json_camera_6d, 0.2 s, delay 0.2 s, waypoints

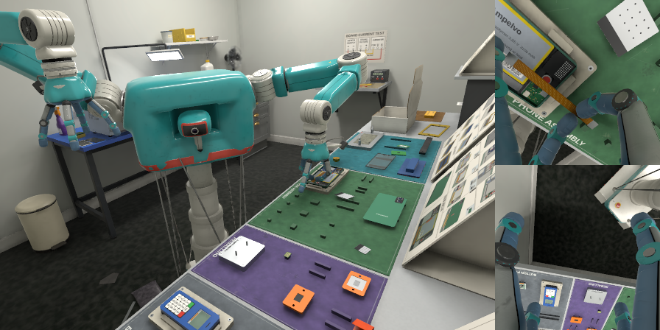R -367 -64 632, 8 92 38, 94 -20 29, 126, tips 0 -73 123, 72 0 123, 0 72 123, -72 0 123. L 210 47 891, 8 92 37, 78 18 -60, 4, tips 0 8 112, 87 0 115, 0 -9 111, -87 0 116. Base. Camera 447, -7 -92 -39
{"right": {"position": [-0.367, -0.064, 0.632], "rotation": [-0.338, -0.332, 0.880, 0.938, -0.198, 0.286], "gripper": 0.126, "thumb": [0.000, -0.073, 0.123], "index": [0.072, 0.000, 0.123], "middle": [0.000, 0.072, 0.123], "ring": [-0.072, 0.000, 0.123]}, "left": {"position": [0.210, 0.047, 0.891], "rotation": [0.624, -0.339, 0.704, 0.778, 0.178, -0.603], "gripper": 0.004, "thumb": [0.000, 0.008, 0.112], "index": [0.087, 0.000, 0.115], "middle": [0.000, -0.009, 0.111], "ring": [-0.087, 0.000, 0.116]}, "base": [0.000, 0.000, 0.000]}

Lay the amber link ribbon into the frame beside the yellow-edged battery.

{"right": {"position": [-0.367, -0.064, 0.632], "rotation": [-0.339, -0.342, 0.876, 0.938, -0.196, 0.287], "gripper": 0.126, "thumb": [0.000, -0.073, 0.123], "index": [0.072, 0.000, 0.123], "middle": [0.000, 0.072, 0.123], "ring": [-0.072, 0.000, 0.123]}, "left": {"position": [0.221, 0.031, 0.969], "rotation": [0.600, -0.348, 0.721, 0.797, 0.174, -0.579], "gripper": 0.000, "thumb": [0.000, 0.005, 0.110], "index": [0.087, 0.000, 0.116], "middle": [0.000, -0.005, 0.109], "ring": [-0.090, 0.000, 0.113]}, "base": [0.000, 0.000, 0.000]}
